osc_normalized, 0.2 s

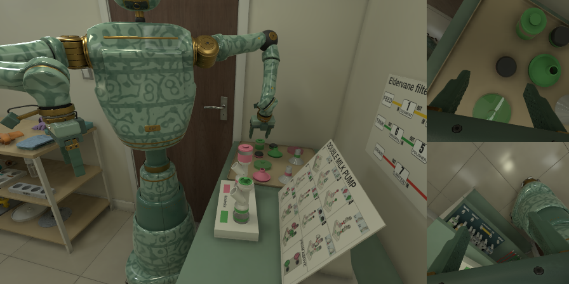R 420 -197 1091, 1 1 -100, -87 -50 -1, 80. L 37 522 943, -38 7 -92, 21 98 -2, 74. Base. Camera 976 12 1366, -88 25 -40, 27 96 0

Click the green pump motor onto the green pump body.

[0.000, 0.000, 0.000, 0.000, 0.000, 0.000, -0.46, -0.279, 0.182, -0.125, 0.017, 0.004, 0.000, -0.35, 0.000, 0.000, 0.000]
